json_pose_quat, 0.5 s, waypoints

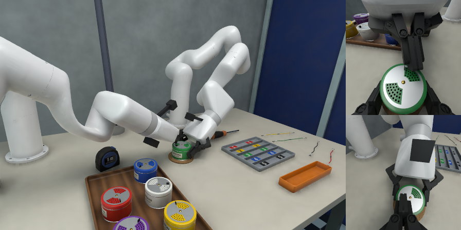R 340 99 82, -21 80 -56, 97 26 0, 0. L 348 146 30, 7 -83 -56, -100 -9 0, 69. Camera 874 -286 381, -78 55 -31, 57 82 4
{"right": {"position": [0.340, 0.099, 0.082], "rotation": [0.372, -0.537, -0.700, -0.287], "gripper": 0.000}, "left": {"position": [0.348, 0.146, 0.030], "rotation": [0.319, 0.651, -0.596, 0.346], "gripper": 0.069}}

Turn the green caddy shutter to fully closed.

{"right": {"position": [0.356, 0.098, 0.077], "rotation": [0.372, -0.537, -0.701, -0.287]}, "left": {"position": [0.348, 0.146, 0.029], "rotation": [0.319, 0.652, -0.595, 0.346], "gripper": 0.059}}
